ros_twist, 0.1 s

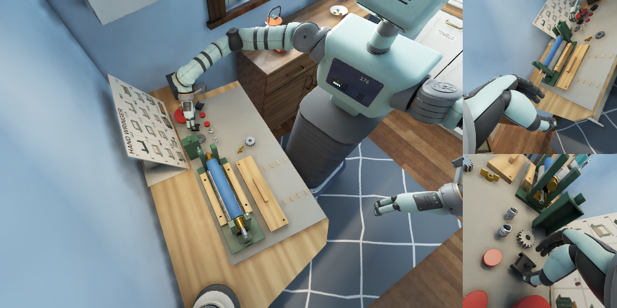R 568 -419 62, 1 -1 -100, 69 73 0, 43, tips 13 11 105, 18 67 105, 3 67 105. L 451 311 316, 0 0 -100, -76 65 0, 41, tips 13 -12 105, 18 -66 106, 3 -65 105. Base. Camera 798 158 875, -27 -37 -89, -73 68 -6

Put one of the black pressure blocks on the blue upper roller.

right_twist: {linear: {x: -0.010, y: -0.003, z: -0.099}, angular: {x: 0.00, y: 0.00, z: 0.00}}
right_gripper: {position: 0.043}
right_thumb: {thumb_x: 0.000, thumb_y: 0.000, thumb_z: 0.000}
right_index: {index_x: 0.000, index_y: 0.000, index_z: 0.000}
right_middle: {middle_x: 0.000, middle_y: 0.000, middle_z: 0.000}
left_twist: {linear: {x: 0.000, y: 0.000, z: 0.000}, angular: {x: 0.00, y: 0.00, z: 0.00}}
left_gripper: {position: 0.041}
left_thumb: {thumb_x: 0.000, thumb_y: 0.000, thumb_z: 0.000}
left_index: {index_x: 0.000, index_y: 0.000, index_z: 0.000}
left_middle: {middle_x: 0.000, middle_y: 0.000, middle_z: 0.000}
cmd_vel: {linear: {x: 0.000, y: 0.000}, angular: {z: 0.00}}
